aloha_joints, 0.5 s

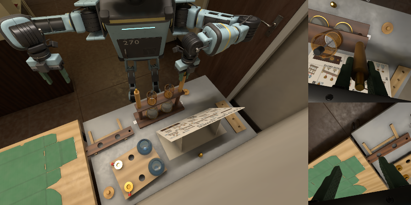R joints 128 80 -82 122 -82 100 -136, 399 -387 1099, 18 0 -98, 1 100 0, 70. L joints 122 55 -90 130 99 -92 95, 376 218 1020, 1 0 -100, -35 94 0, 25. Torso joints 440. Base. Camera 866 4 1604, -51 6 -86, 11 99 0
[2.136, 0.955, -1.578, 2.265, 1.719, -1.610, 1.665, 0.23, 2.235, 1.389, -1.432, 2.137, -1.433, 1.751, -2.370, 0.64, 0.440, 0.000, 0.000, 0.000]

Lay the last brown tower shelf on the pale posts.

[2.137, 0.955, -1.578, 2.266, 1.719, -1.610, 1.666, 0.38, 2.235, 1.388, -1.432, 2.137, -1.432, 1.751, -2.369, 0.64, 0.440, 0.000, 0.000, 0.000]
